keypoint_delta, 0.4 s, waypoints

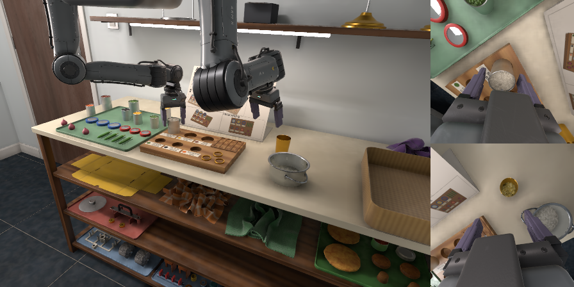R 201 330 910, 25 94 23, 66 0 -75, 94. L -166 416 1069, 0 100 0, 92 0 38, 71. Base. Camera 1289, 1 43 90, 100 -3 0

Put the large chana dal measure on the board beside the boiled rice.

R500500500 L482454549
